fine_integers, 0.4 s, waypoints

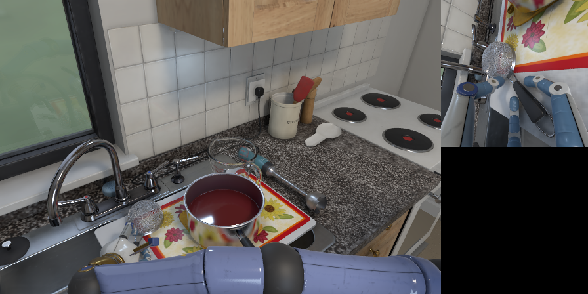R 720 -97 208, 9 -83 -55, -5 55 -84, 40, tips 0 -29 147, 24 13 146, -24 13 146. Camera 432 411 856, 11 -83 -54, -99 -14 1
72025,-9698,20758,-1305,27139,-14660,3959,0,-2853,14665,2422,1303,14617,-2387,1337,14635

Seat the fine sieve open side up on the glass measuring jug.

71927,-9567,20345,-1311,27152,-14635,3246,0,-2453,14565,2024,1211,14501,-1981,1150,14518
